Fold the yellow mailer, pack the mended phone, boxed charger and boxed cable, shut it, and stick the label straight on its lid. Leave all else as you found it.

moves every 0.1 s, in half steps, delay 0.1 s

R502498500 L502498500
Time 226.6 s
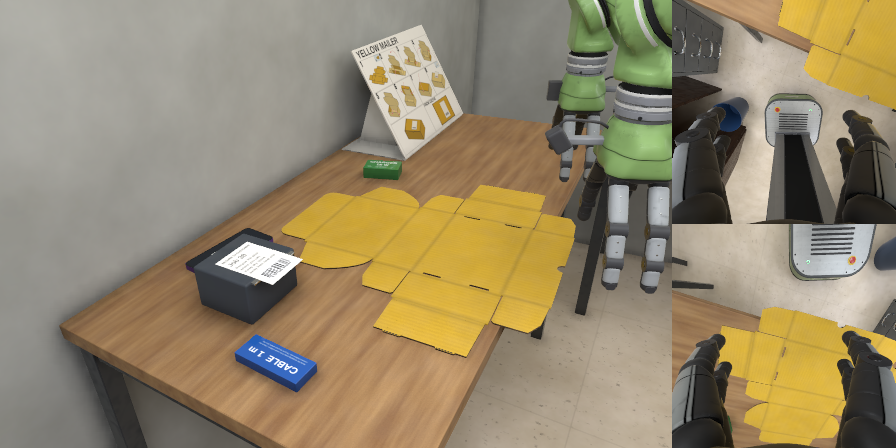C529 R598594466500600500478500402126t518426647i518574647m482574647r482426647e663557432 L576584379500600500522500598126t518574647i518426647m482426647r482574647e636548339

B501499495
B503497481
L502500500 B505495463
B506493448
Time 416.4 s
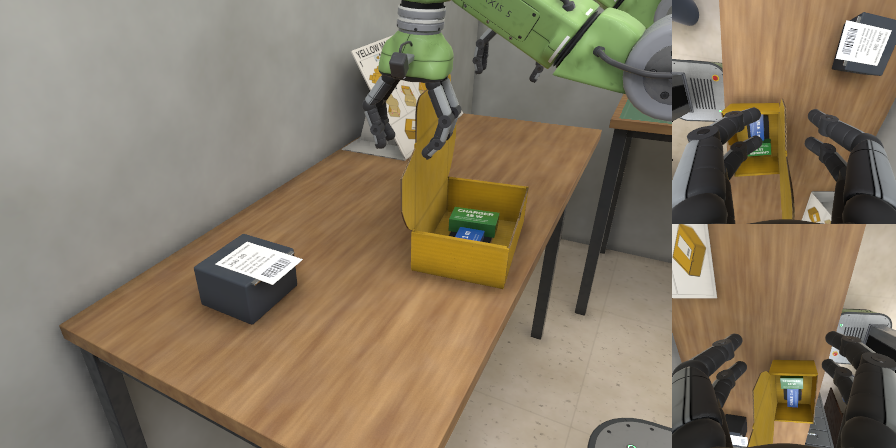C529 R584568523492600504590509458093t518445647i518555647m482554647r482445646e643537475 L522568426492600504410492542052t518534646i518466647m482466646r482534646e587536386

R461534404505500513500t500512500i500490500m500492500r500510500 L572548481507500515500t500491500i500509500m500509500r500491500
R457538382504498511500t500513500i500488500m500489500r500513500 L560522483504498509500t500499500i500503500m500502500r500498500
R454532387t500508499i500488500m500489499r500512500 L522486497497498496500t500495499i500508498m500508499r500492499
R446514417500498498500i500488500m500489499r500512500 L474482520493500485500t500497500i500503500m500503500r500497500
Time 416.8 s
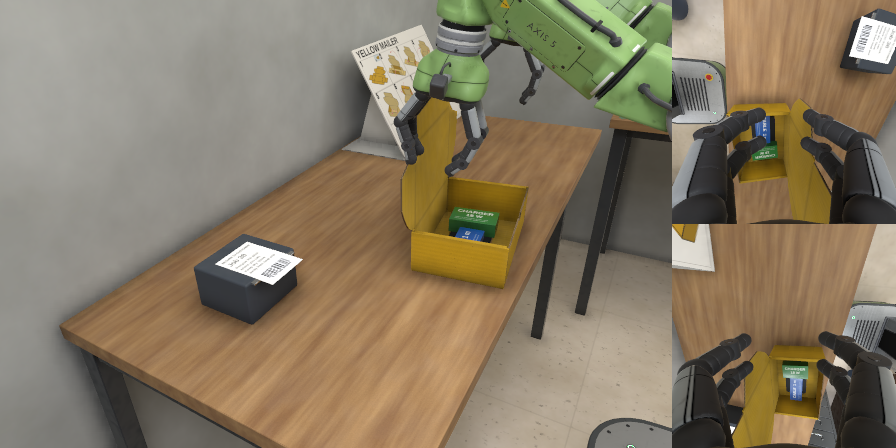C529 R576574504485599507590516459071t518457647i518545647m482546647r482455646e644548467 L532572424486599507410484541042t518530646i518471647m482471646r482529646e598546381

R440490447496498493500t500502500i500488500m500488500r500512500 L436490536489500478500i500504500m500504500r500496500
R433478473493500487500t500504500i500488500m500488500r500512500 L436492536492500479500t500497501i500503501m500503501r500497501
R427478501491500486500t500509500i500488500m500488500r500512500 L467492519496500491500t500499500i500502500m500501500r500498500
R427478521491500486500t500512500i500490500m500489500r500506500e449468521 Lt500495499i500507498m500507498r500492498e493478504
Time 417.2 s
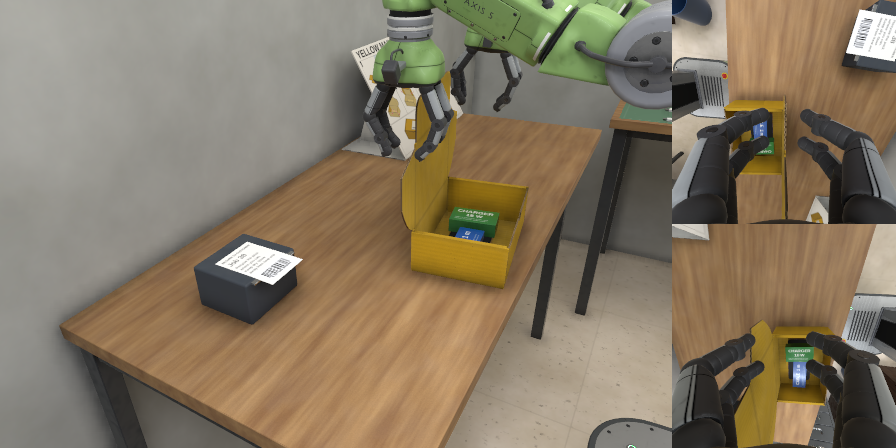C529 R562573494493600504591508459054t518462646i518531647m482532647r482469647e635544465 L521571430501600500409501541033t518525646i518476646m482475646r482525646e584534390

R447480519494500489500t500512500i500495500m500495500r500505500 Lt500499500i500501500m500501500r500499500
R474484512t500507500i500497500m500495500r500504500 Lt500496499i500505499m500505499r500495499
Rt500502500i500494499m500494499r500507499 Lt500501501i500498501m500498501r500502501
Rt500502500i500499500m500498500r500502500e504472501 Li500498501m500499501r500502501
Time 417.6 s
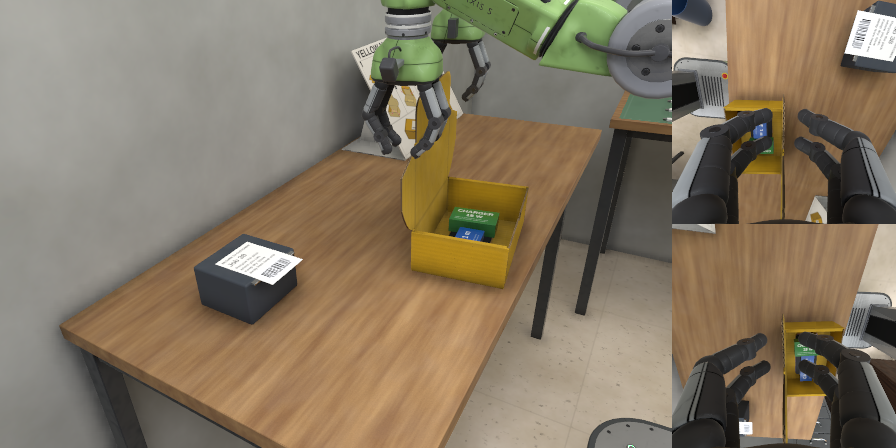C529 R552570497500600500591500458034t518474646i518524647m482524646r482476646e620534470 L522570430500600500409500541026t518522646i518480646m482479645r482520646e584531390

R502500502500500500500t500503499i500497499m500497499r500503499
Rt500507499i500492498m500492498r500508498
Rt501500500i500499500m500499500r500501500
Rt500503499i500496499m500496499r500504499
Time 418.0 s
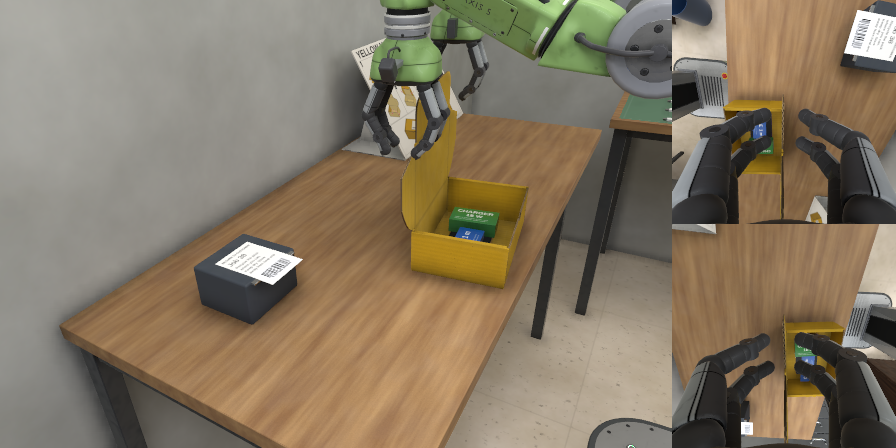C529 R552570497500600500591500458023t518479646i518518645m482518645r482482645e620534470 L521570430500600500409500541030t518523647i518478647m482477647r482523647e584531390

Rt500498501i500506502m500505502r500494502
Ri500505501m500505501r500495501
R504498501
L502498500
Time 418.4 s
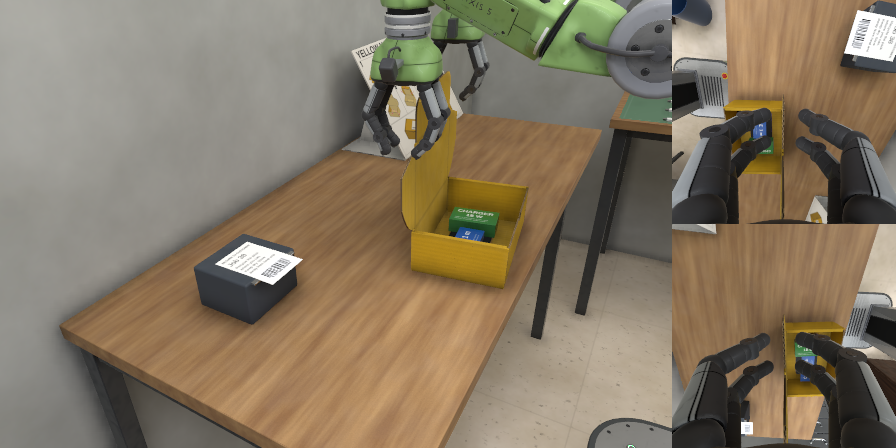C529 R552570497500600500591500459029t518477646i518522646m482522646r482478646e620534470 L522570430500600500409500541030t518523647i518478647m482477647r482523647e584531390

hold
hold
R502524502498498498500t500503500i500497500m500497500r500503500e496502501 L504522501500500498500t500496500i500503500m500503500r500497500e496506503
R501550504t500505500i500495500m500496500r500504500e499504504 L505548505499500496500t500495500i500505500m500505500r500495500e497518505
R501558504t500505500m500496500r500504500e500532502 L503558504t500495500i500505500m500505500r500495500e496512503
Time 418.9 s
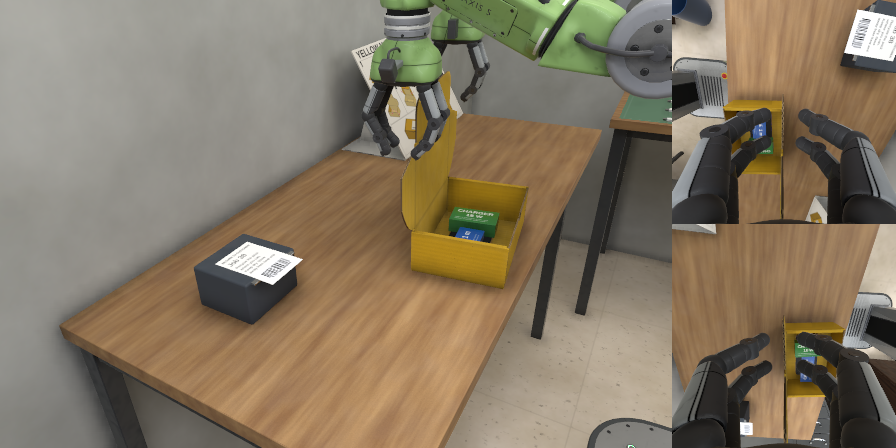C529 R553572498501600500591499459029t518477647i518523646m482523646r482478646e620534471 L522572430500600500409500541029t518523647i518478647m482478647r482522647e584532390

R502550502t500505500i500495500m500496500r500504500 L502550502t500498500i500502500m500502500r500498500
R504536499t500502499i500498499 L504536499t500495498i500506498m500506498r500494498
R504522497t500505498i500492498m500492498r500508498 L504522497t500498500i500502500m500502500r500498500
R504510497t500501500i500499500m500499500r500501500 L504510497t500498499i500504499m500503499r500496499
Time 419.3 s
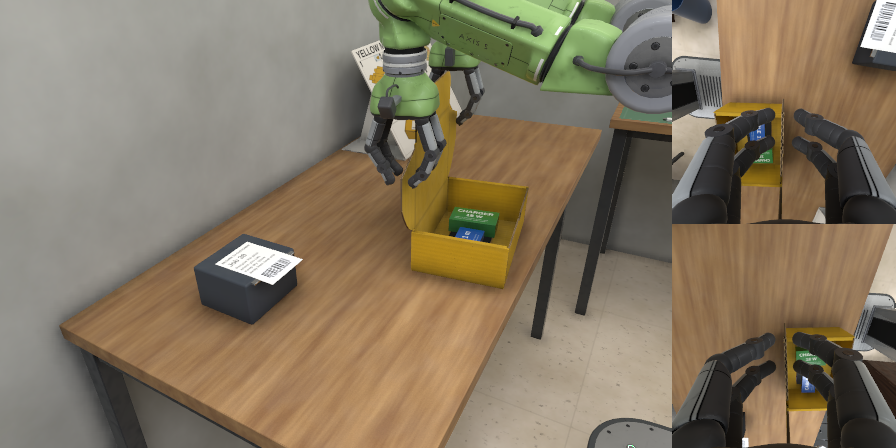C529 R552583499501600499591499459017t518483646i518517646m482518646r482482646e621541471 L522583431502600500409502541019t518517646i518483646m482482646r482517646e585536389

Rt500504500i500495499m500495499r500505499 Lt500496499i500507498m500506498r500493498
Rt500498501i500502501m500502501r500498501 L502500500t500500501i500499501m500500501r500501501
Ri500502501 Lt500501501
Rm500502501
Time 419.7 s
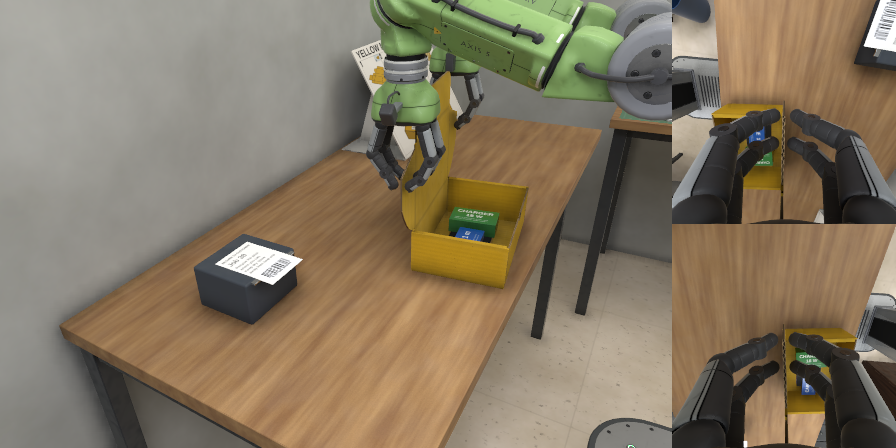C529 R553584498501600499591499459011t518486646i518513645m482514646r482486646e621542470 L522585431502600500409502541009t518514646i518488645m482487645r482512645e585537389

hold
Rt500504500i500496500m500496500r500504500 Lt500495500i500505500m500505500r500495500
Rm500495500
Rt500504500i500495500m500495500r500505500 Lt500495500i500506500m500506500r500494500
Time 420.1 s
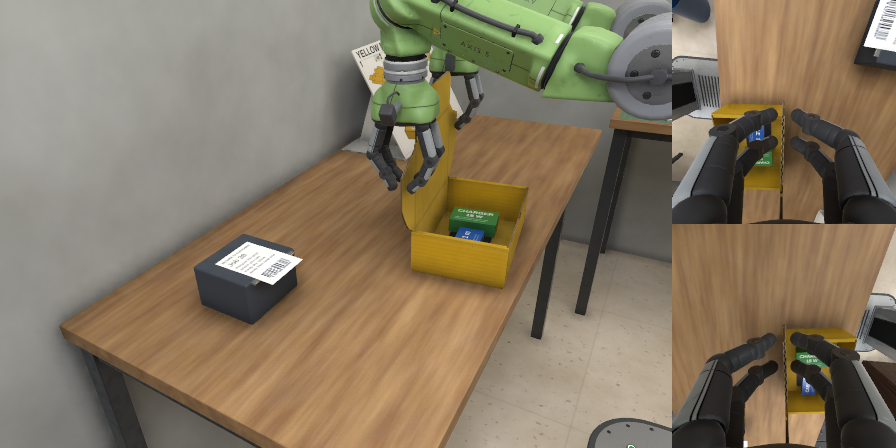C529 R552584498501600499591499459012t518486646i518514647m482514647r482486646e621542470 L522585431502600500409502541011t518513647i518486647m482487647r482514647e585537389

R502500500t500504500i500495500m500495500r500505500 Lt500495500i500506500m500506500r500494500
Rt500504500i500495500m500495500r500505500 Lt500495500i500506500m500506500r500494500
Rt500504500i500495500m500495500r500505500 Lt500495500i500506500m500506500r500494500
Rt500504500i500495500m500495500r500505500 Lt500496498i500507497m500507497r500493497
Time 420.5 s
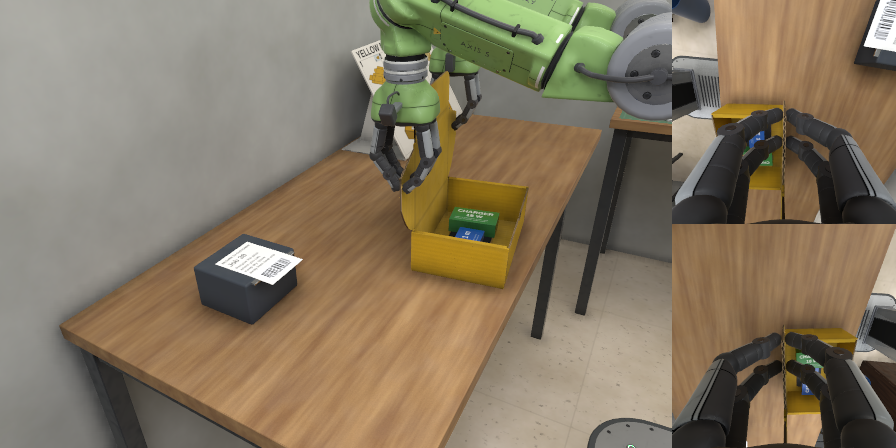C529 R552585498501600499591499459002t518491646i518509647m482509647r482491647e621542470 L522584431502600500409501541000t518508647i518492648m482492648r482508648e585537389

Rt500503499i500495498m500494498r500505498 Lt500488493i500519489m500519489r500481489
Rt500511494i500483491m500482491r500517491 Lt500480488i500529481m500529481r500471481
Rt500519489i500472482m500472482r500527482 Lt500479487i500530480m500530480r500469479
R505498497500510500500t500521487i500470480m500469479r500530480 L506496499500490502500r500470480
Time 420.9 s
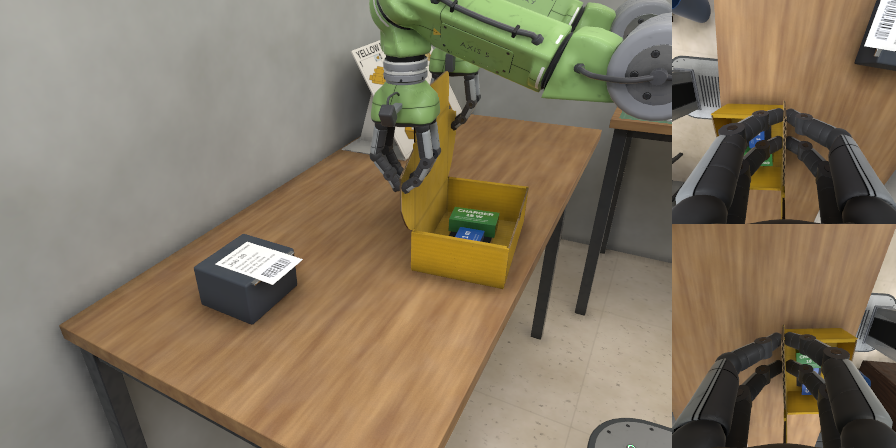C529 R552585498501600499591499459000t518493646i518507646m482507647r482493646e621542470 L522585431502600500409502541000t518507646i518494646m482494646r482507646e585537389

R513496493502528502500t500520488m500470480r500529481 L513496495500474502500t500480488i500529481r500470481
R520496490502544502500i500471482m500470481r500529482 L519496494500458502500
R521498485500556502500t500519489e515508493 L523496495500444502500
R519498482500564500500e514500491 L526498497500436500500
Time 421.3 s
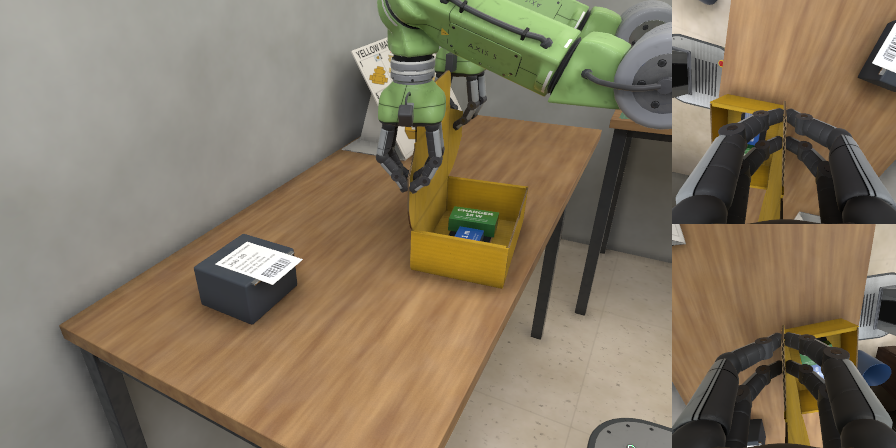C529 R555585497500600500579500438000t518493646i518506646m482507646r482494646e623544469 L525584430500600500402500519000t518507646i518494646m482494646r482506646e587539388

R516500480500568500500e516494488 L524498499500432500500e508526500
R516500478500570500500e516500488 L525498503500430500500e510522500
R515500474500570502500e518506486 L528500504502430502500e516510497
R513500473501568506500e518516486 L528498506503432504500e511500496
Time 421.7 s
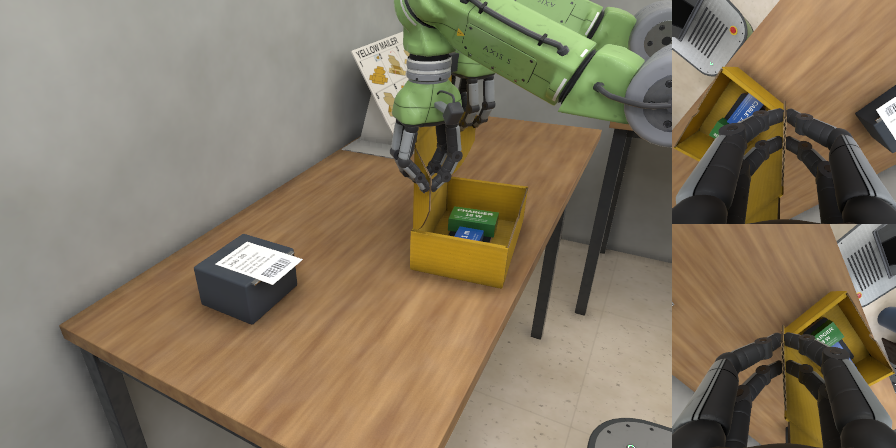C529 R558585493500600501539501408000t518493646i518506646m482506646r482494646e627544467 L530585430500600500405500469000t518507646i518494646m482494646r482506646e590544387

R515500472500566508500 L530500506505434505500
R515502472501564512500e525528482 L532502506508436509500e511516496
R514506470501562516500 L532504508511438512500
R517510472502558520500 L532508506513442516500
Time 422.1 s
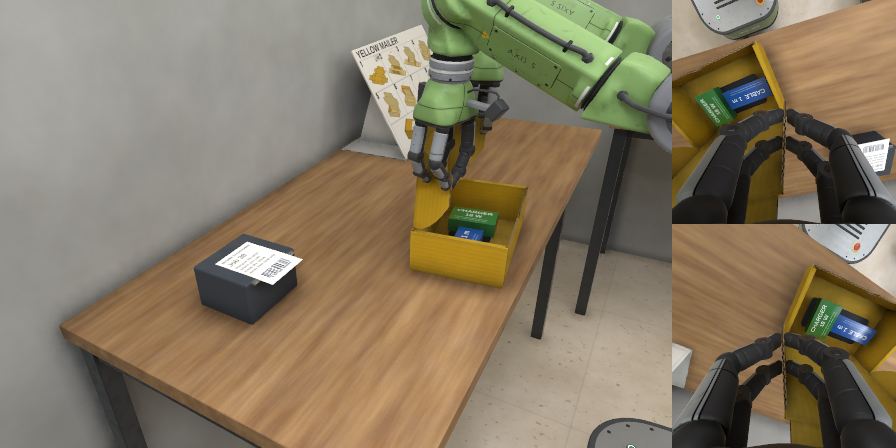C529 R561585487493600503491503400000t518493646i518506646m482507646r482494646e633549463 L536585432494600503431498428000t518507646i518494646m482494646r482506646e596547385

R519512472503552524500 L533512503516448519500
R521516475504542530500 L535514499519458523500
R526520478507530535500 L536518495522470528500
R531526481512518538500 L534526489521482532500
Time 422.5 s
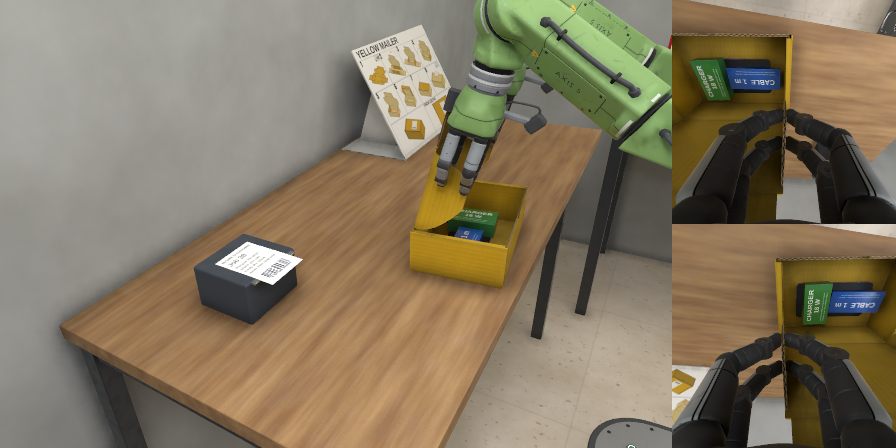C529 R564588482476596511457500410000t518493645i518506646m482507646r482494646e643561458 L542588433476596511460500409000t518507646i518494646m482493646r482506646e607559380

R533532483516506539500 L534530485520492539500
R532536485519502541500 L532534485521498541500
R528538488519500541500 L528536486521500541500
R524536489516500538500 L522534489518500537500
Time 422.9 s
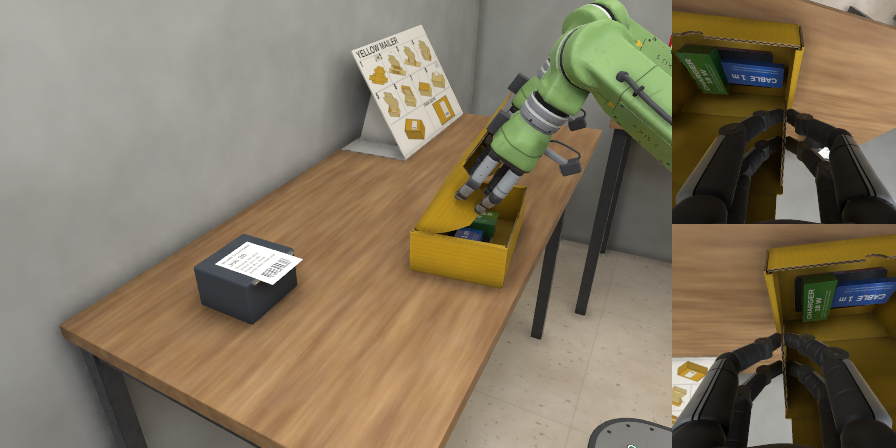C529 R570595479450584523453497412000t518493645i518506646m482507646r482494646e666575451 L548595430450583523464504407000t518507646i518494646m482493646r482506646e624572365

R521534492515500534500 L518532490515498534500
R515532493512500530500 L515530493514498530500
R511528496512500526500 L511526494514500526500i500528483r500472482
R507520496508500519500 L507518496510500516500
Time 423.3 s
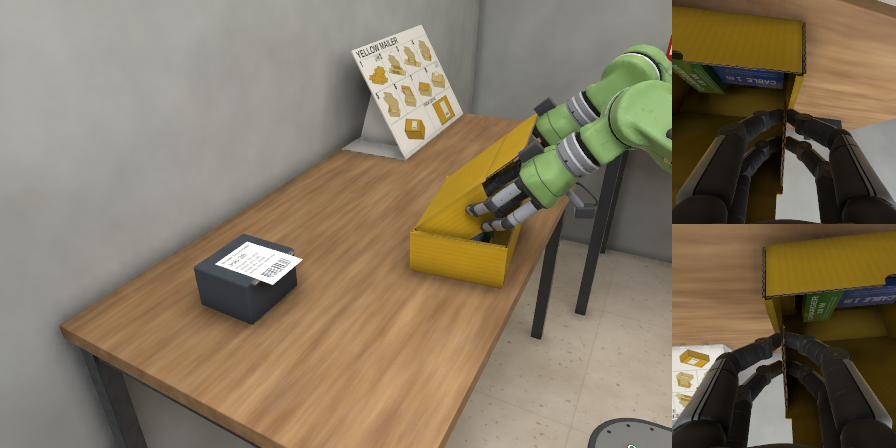C529 R574601477432567531455495411000t518493645i518506646m482507646r482494646e687580447 L552601429432567531463505407000t518507646i518494646m482493646r482506646e635577349

R504510499504500509500
L500502500501500504500
L500500500500500502500
R502500500 L500498500
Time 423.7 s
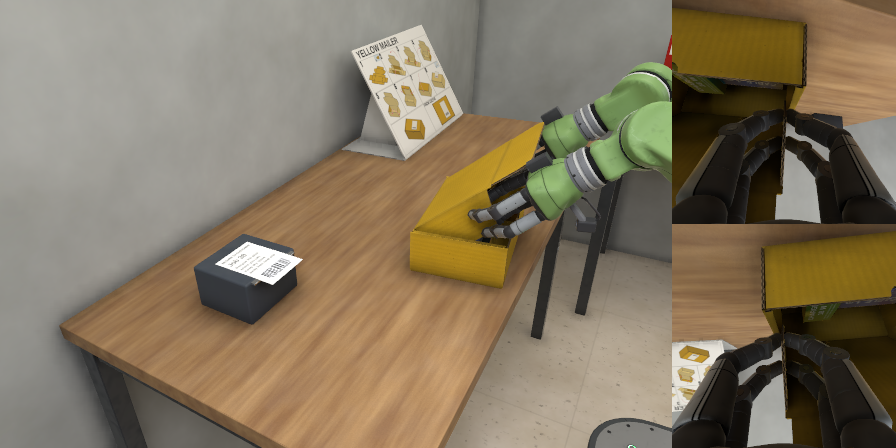C529 R574603477429562532455495411000t518493645i518506646m482507646r482494646e694580447 L552603429429562533462505408000t518507646i518494646m482493646r482506646e637577344

hold
Rt500510495i500485492m500483491r500515492
Rt500499500i500499500m500499500r500501500
Ri500501500m500501500r500499500
Rt500499500i500502500m500501500r500499500
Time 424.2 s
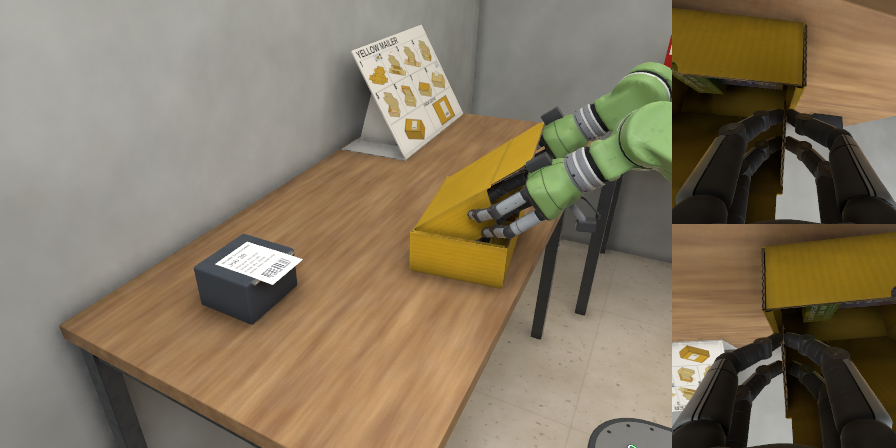C529 R574603477429562532455495411000t518492646i518506646m482508647r482493646e694579447 L552603429429562533462506408000t518507646i518494646m482493646r482506646e637577344

Rt500499499i500502499m500501499r500499499
Rt500498499i500503499m500502499r500498499
Rt500491500i500510501m500510500r500490500
Rt500489500i500510501r500488500
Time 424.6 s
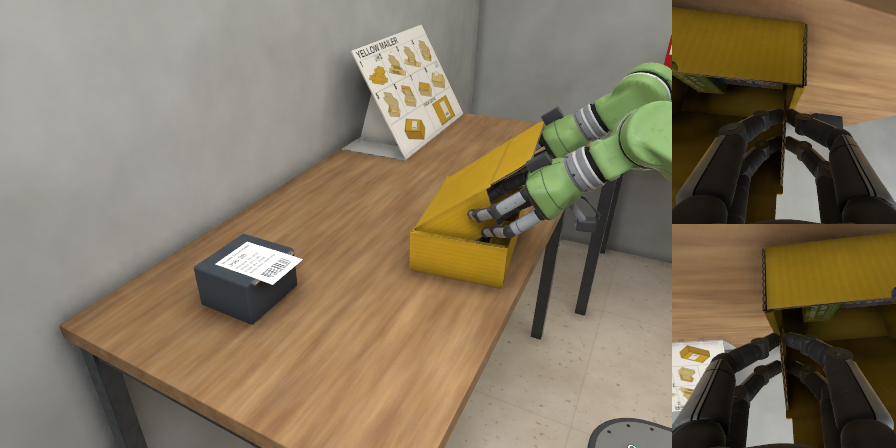C529 R574603477429562532455495411003t518489646i518508645m482510646r482491646e694579447 L552603429429562533462506408000t518507646i518494646m482493646r482506646e637577344

Rt500491501i500508501r500492501
Rt500498501m500503500
R522484497500500502500t500502501
R560460494501502504500i500501500
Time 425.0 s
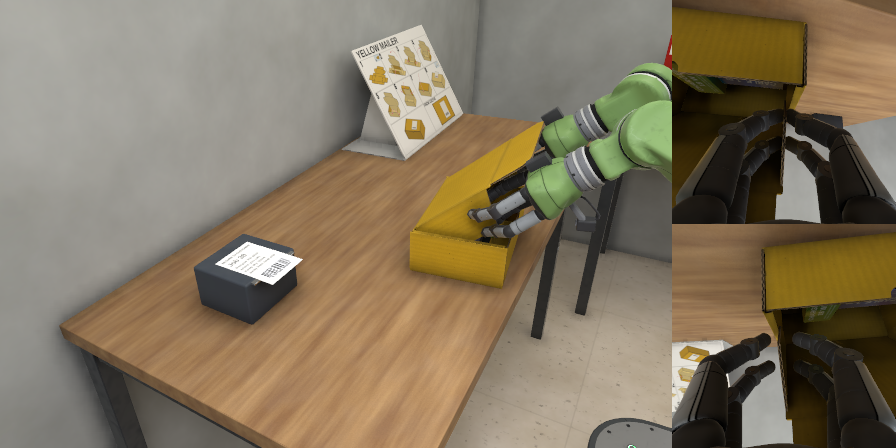C529 R574603477428562532455495411023t518478646i518518646m482519647r482481646e694579447 L552603429429562533462506408000t518507646i518494646m482493646r482506646e637577344

R571454518502500498500
R552468561498496482500 Lm500531480
R511480581493494467500
R463482569487494458500
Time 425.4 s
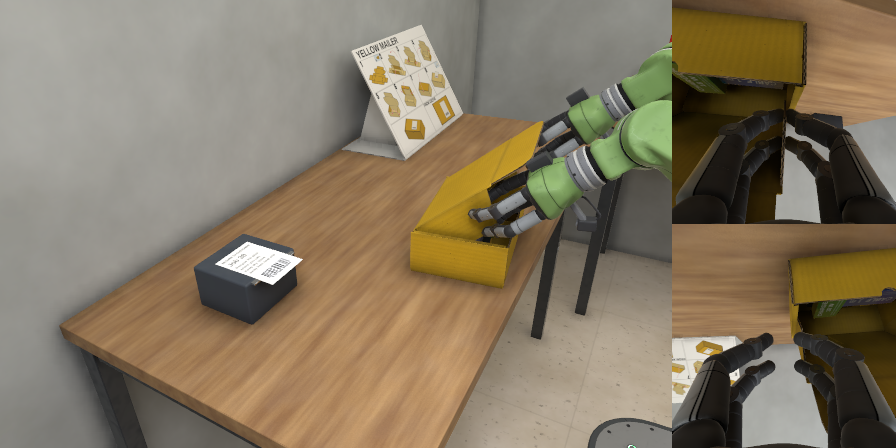C529 R586596482431565532456497411022t518481647i518519647m482520647r482481647e700576442 L553603429429562533462506408000t518507646i518494646m482493646r482506646e637577344

R429476552481496451500
R410470537479498449500
R400470513480500455500
R397482479482500463500
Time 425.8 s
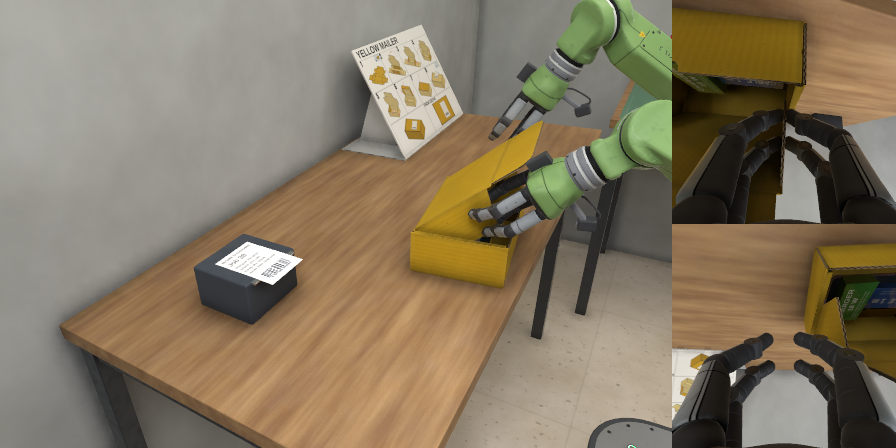C529 R574592494456588520459500409022t518481647i518519647m482519647r482481647e664574454 L552603429429562533462505408000t518507646i518494646m482493646r482506646e637577344

R401498447486500470500
R411512425490502482500
R429530413494502489500
R450550410496500493500
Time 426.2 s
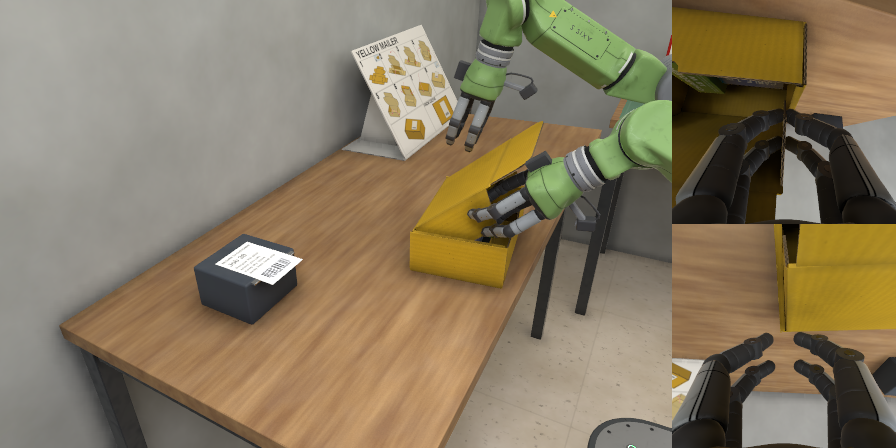C529 R553591485477597511458500409022t518481647i518519647m482519647r482481647e635562460 L552603429429562533462506408000t518507646i518494646m482493646r482506646e637577344

R473548432497500496500
R491528465
hold
hold
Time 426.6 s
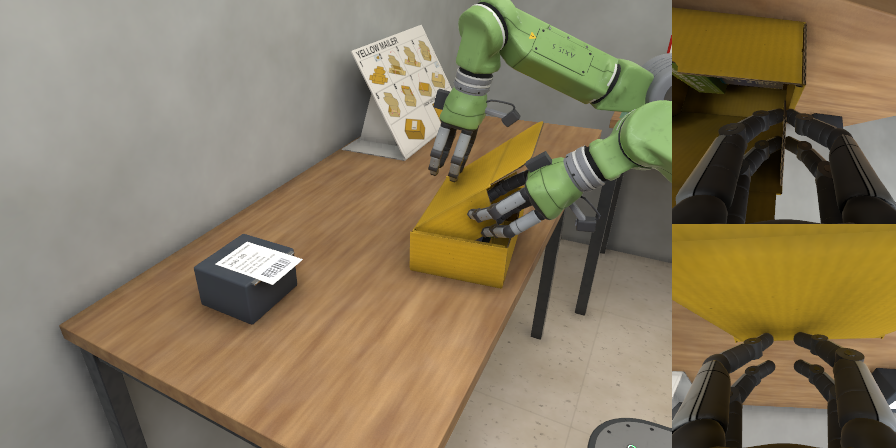C529 R546599471481598510458501409022t518481647i518519647m482519647r482481647e630563455 L552603429429562533462506408000t518507646i518494646m482493646r482506646e637577344

hold
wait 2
R502502500
hold
hold
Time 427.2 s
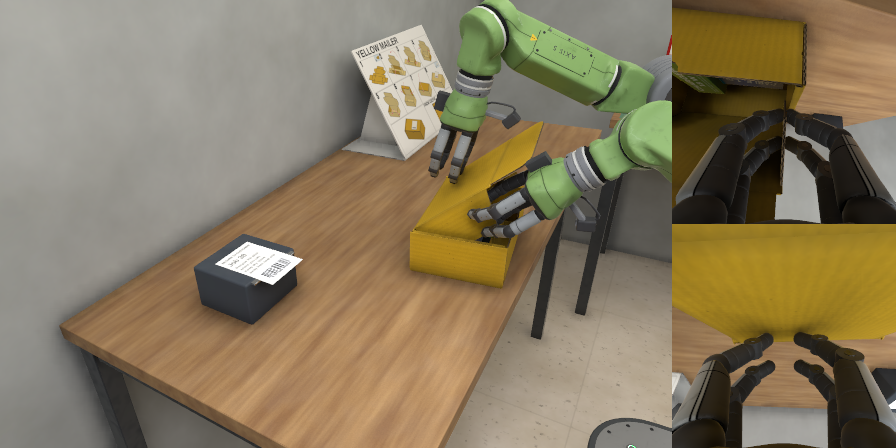C529 R546599471481598509458500409022t518481647i518519646m482519647r482481647e630563455 L552603429429562533462505408000t518507646i518494646m482493646r482506646e637577344

Lt500485492i500521488m500525486r500478487
Lt500495498i500508497m500509496r500492497
Lt500501500i500499500m500499500r500501500
Lt500501500i500499500m500499500r500501500
L500500500t500501500i500498500m500499500r500502500
Lt500501500i500498500m500499500
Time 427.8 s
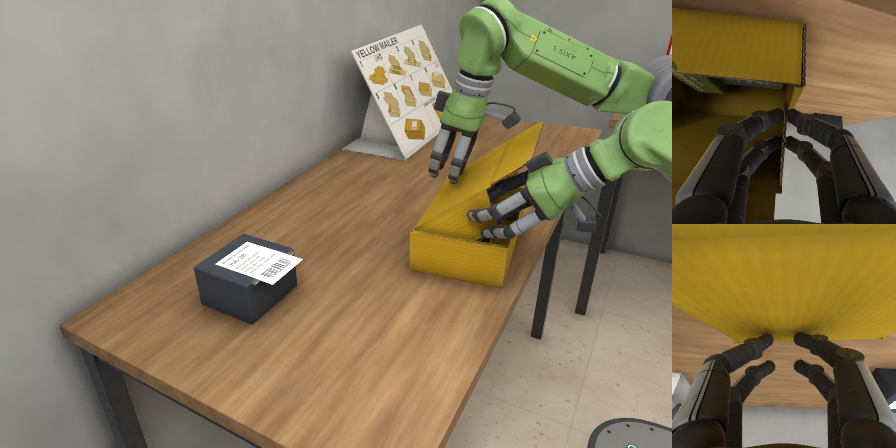C529 R546599471481598509458500409022t518481647i518519646m482519647r482481647e630563455 L552603429429562533462506408001t518509646i518493646m482491647r482508647e638577344

Rt501500499 Lt500505500i500494500m500494500r500506500
Lt500506500i500494500m500493499r500506500
Lt500506500i500495500m500495500
Lt500502500m500498500
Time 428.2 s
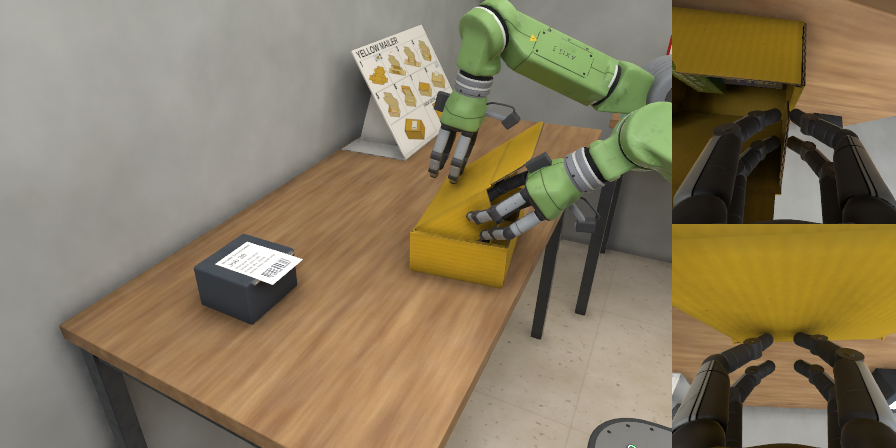C529 R546599471481598509458500409022t519481646i518519646m482519647r482481647e630563455 L552603429429562533462506408010t518514646i518488646m482487647r482512647e638577344

L504498499t500499500
Rt500500501i500501501 L509492496r500501500
L517484492i500499500
L536472484501500504500
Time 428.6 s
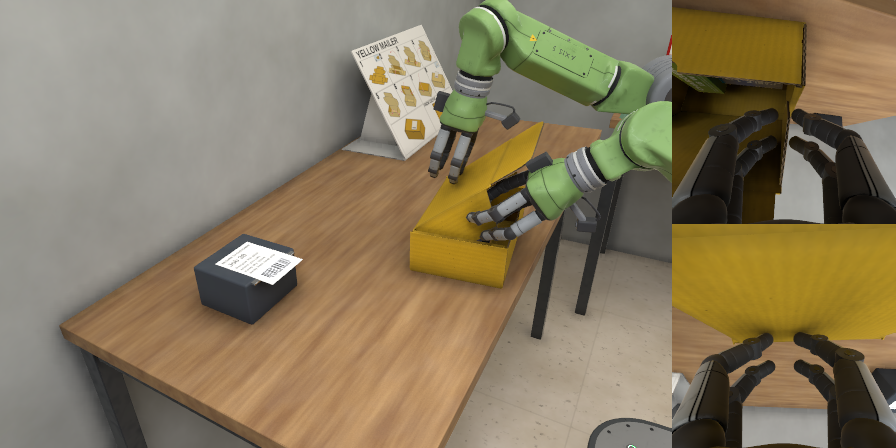C529 R546599471481598509458500409022t519481646i518519646m482519647r482481647e630563455 L553602428429562533462506407014t518515646i518486646m482485647r482514647e638577343

Ri500501500 L549462471
L527468443502500502500
R504502499t500499500 L496482421498502502500
R508508498 L486496431480514504500
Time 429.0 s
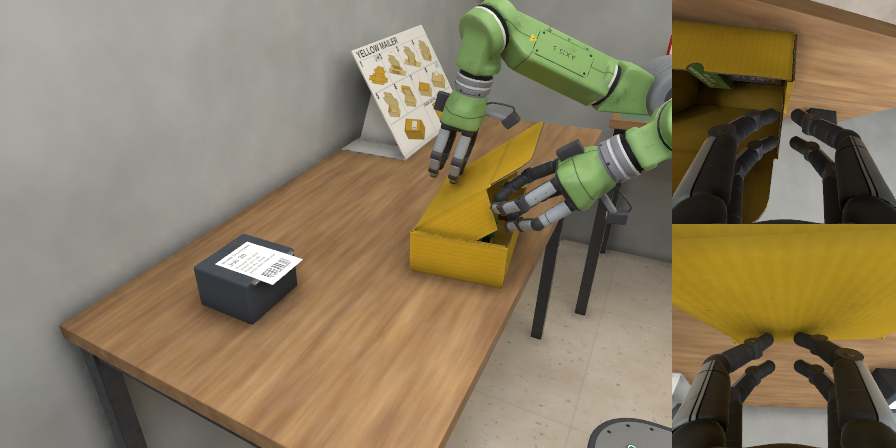C529 R546599471481598509458500409021t518481647i518519647m482519647r482481647e630563455 L560596421428560534462506408014t518515646i518485646m482485647r482515647e641573334

R513514495500498498500e506504499 L491504455464528505500e542496514
R517520494e516504497 L504508471456534505500e523502514
R515522495e512500498 L518508478454536506500e511504504
R513524495e516512497 L530506488456538503500e499500494
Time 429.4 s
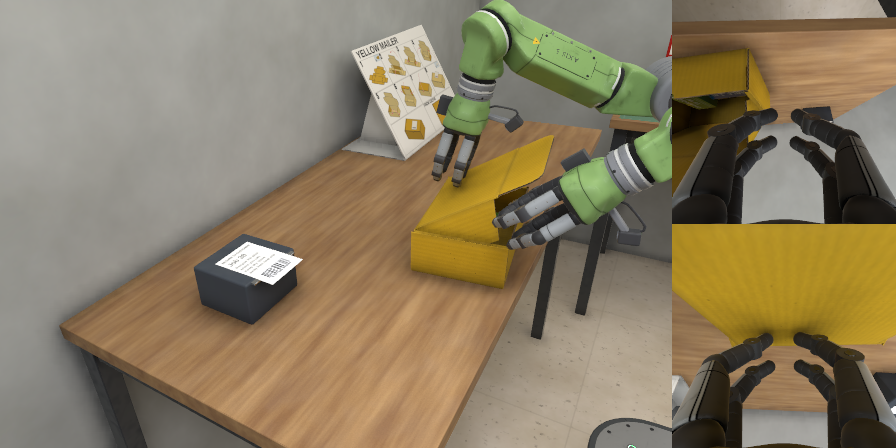C529 R547601470481598509459500409022t518481646i518519646m482519647r482481647e632564455 L558597410432565532447485417014t518515646i518485646m482485647r482515647e652571334

R510524498 L535504499458540503500
R500524502500500500500 L535502509458540505500
R493520506i500501501 L534502517460542502500
R482516510 L532504524460542502500
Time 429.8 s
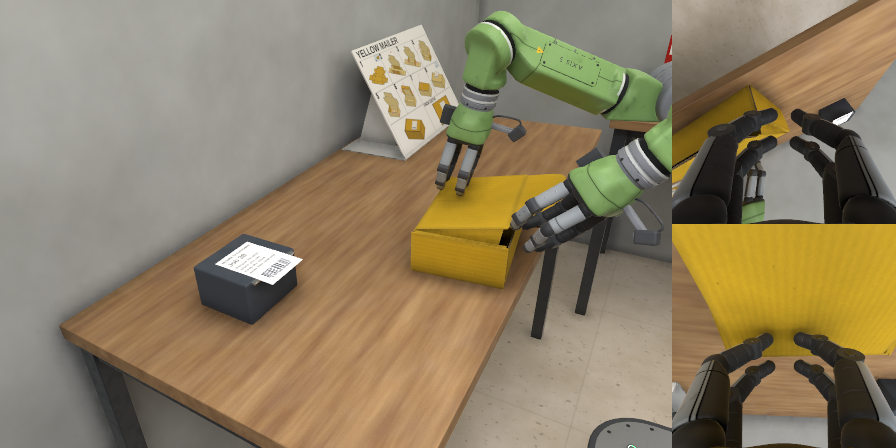C529 R549605470481598509459500409022t518481646i518519646m482519647r482481647e633565455 L565598409438573529427460444014t518515646i518485646m482485647r482515647e650570332

R474510514t500499501 L527504529462544502500
R471508516 L523504530463544500500
R471506516i500503501 L523504532463544500500
R476506513 L523504532465546499500
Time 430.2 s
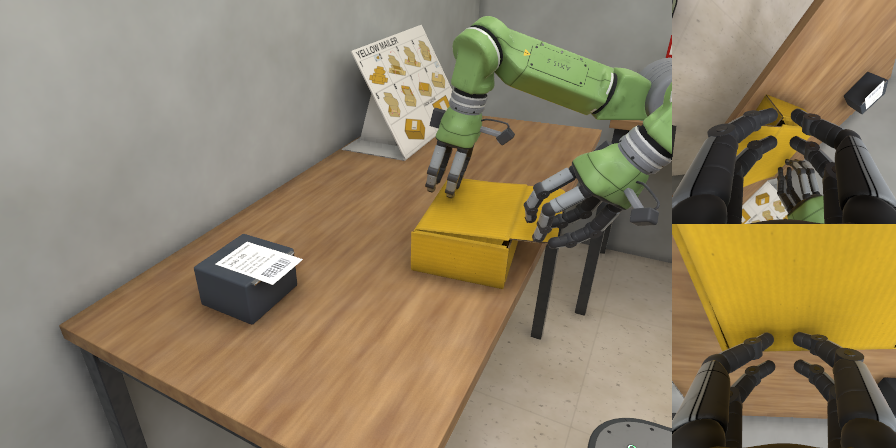C529 R544607472482598508458500409020t519482646i518518646m482519647r482481647e629564456 L571599414446581525416449484014t518515646i518485646m482485647r482515647e642570335

R484508510 L522502534467548499500
R491512506i500503502 L525502540470544494500
R496516503t500498501 L533504548473536489500
R498518502 L539506561477522480500
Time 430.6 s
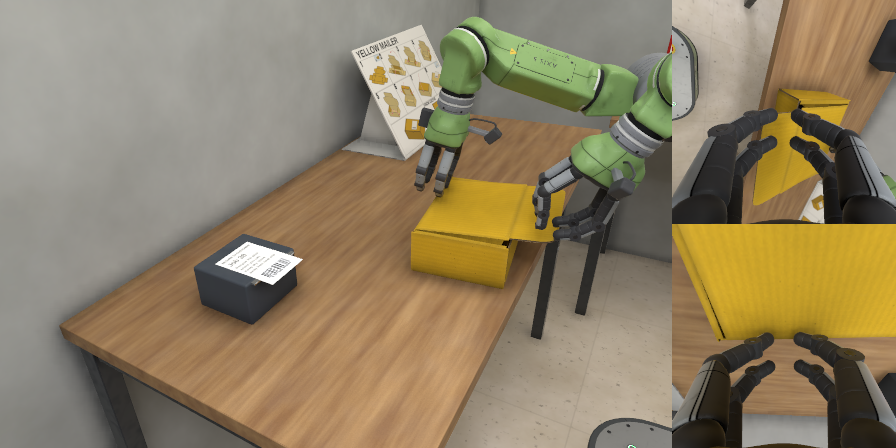C529 R540607474482598509458500409021t519482646i518519646m482519647r482481647e625562457 L576600422456587521416452526014t518515646i518485646m482485647r482515647e635569343

R500522502 L541506569484508473500
L527502550492502479500
Rt499498501 L510500520
L501500504
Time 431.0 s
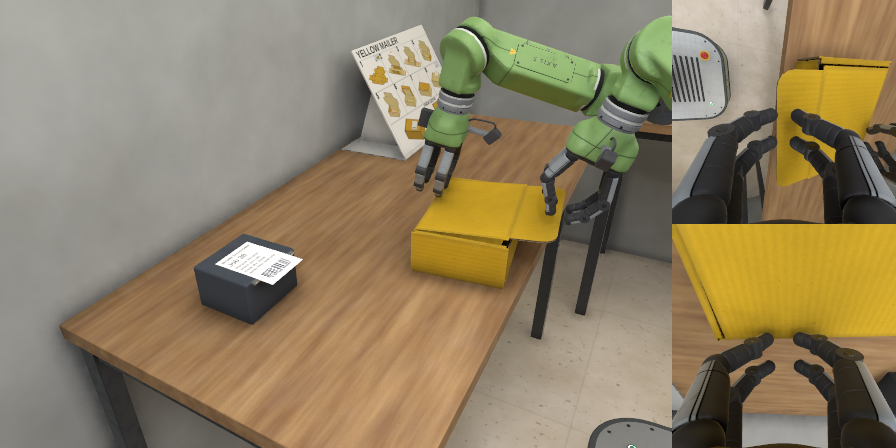C529 R540607474482598508458500409021t519482646i518518646m482519647r482481647e625562457 L585601434471595513414468540014t518515646i518485646m482485647r482515647e628568358

hold
Ri500504502
Rt500498501
Ri500505502
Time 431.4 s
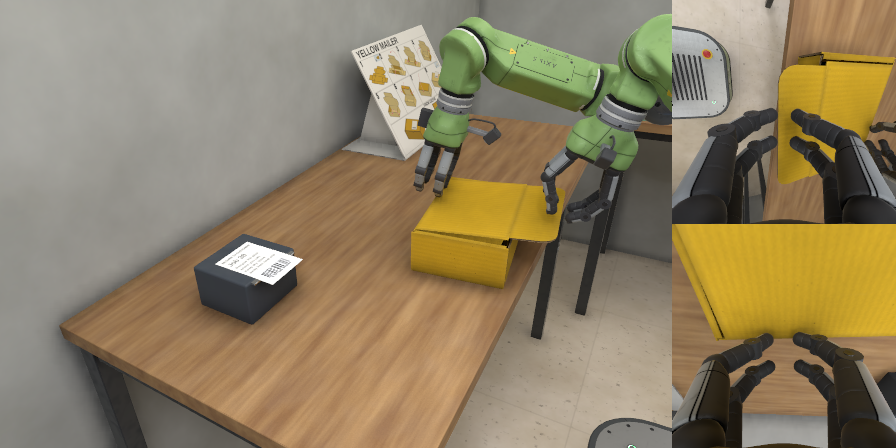C529 R540607473482598508458500409021t518481646i518518646m482519647r482481647e625562457 L585601434472595513414469540014t518515646i518485646m482485647r482515647e627568358

hold
L496502503
Rt500497502 L495504503
Ri500505503
hold
Ri500506503
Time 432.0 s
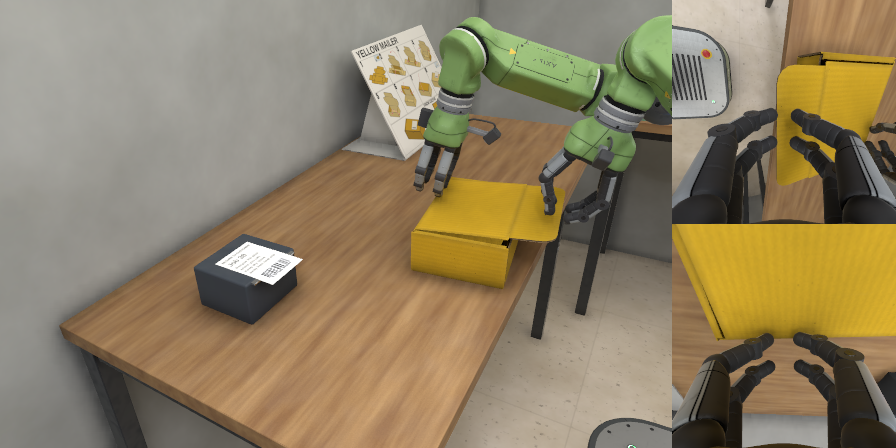C529 R540607474482598508458500409021t518482647i518518646m482519647r482481647e625562457 L584602434472595513414469540014t518515646i518485646m482485647r482515647e627568359

hold
L498506500
R504522499t500496501 L500528500
R505524497 L502550500501500504500
L504552499508500521500
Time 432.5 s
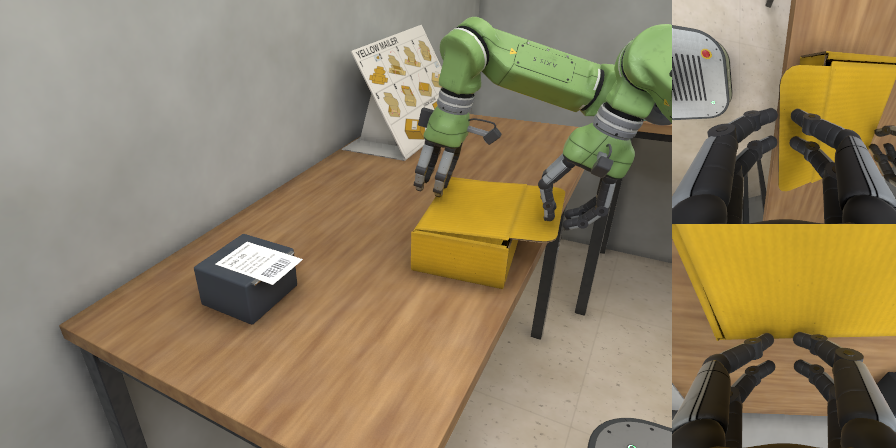C529 R540607473481598509458500409021t518481647i518518646m482519647r482481647e625562457 L585606434471595513414469540014t518515646i518485646m482485647r482515647e628569358

Rt501497502i500507503 L504544497518498537500
Ri500508503 L500540498522500546500
L496544501523500550500
L491546504523500552500
